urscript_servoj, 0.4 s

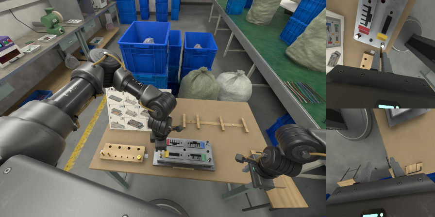R joints 88 42 -120 129 -66 -20 78, 363 -279 185, 0 0 -100, 100 9 0, 52. L joints 86 14 -113 118 -70 -14 -59, 390 114 187, 0 0 -100, -94 -33 0, 7. Torso joints 907. Base. Camera 125 22 800, 63 19 -76, 29 -96 0
servoj([1.5315, 0.7317, -2.0868, 2.2531, -1.1528, -0.3547, 1.3660]) # right
rq_move(135) # right
servoj([1.5058, 0.2497, -1.9764, 2.0526, -1.2207, -0.2461, -1.0308]) # left
rq_move(240) # left
set_torso([0.907])
set_base([0.000, 0.000, 0.0000])

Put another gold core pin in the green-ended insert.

servoj([1.5307, 0.7333, -2.0870, 2.2537, -1.1518, -0.3560, 1.3645]) # right
servoj([1.5592, -0.0071, -1.9592, 1.8036, -1.1918, -0.0997, -1.0091]) # left
rq_move(255) # left
set_base([0.000, 0.000, 0.0001])
